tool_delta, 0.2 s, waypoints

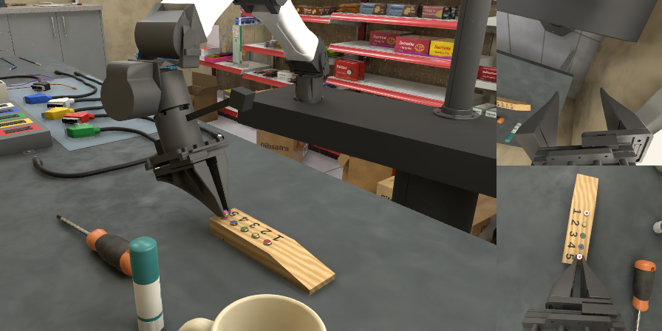R -36 280 534, 28 91 -30, -70 -2 -72, 8. L 429 121 472, -7 100 -5, 89 4 -46, 75. Camera 317, 0 38 92, 100 0 0

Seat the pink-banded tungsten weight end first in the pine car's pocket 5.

R498499500500511501496 L500500500500500500500
